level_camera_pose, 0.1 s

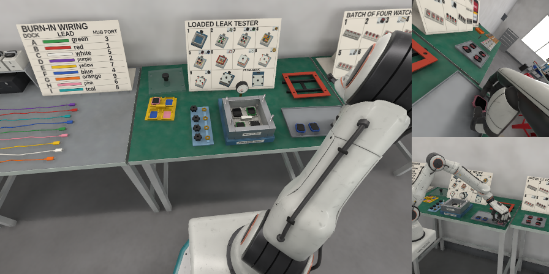R 583 665 535, 1 100 0, 98 -1 18, 16, tips 24 39 155, 24 91 156, 9 62 94, -14 58 84, -30 58 76. Base. Head -6 54. Camera 673, 0 81 59, 100 0 0
R646666384501600500598499518016t500500500i500500500m500500500r500500500l500500500 B500500500 E500500

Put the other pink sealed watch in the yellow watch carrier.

R646664384501600500598499518002t501508497i501492497m500501496r499501497l500501497
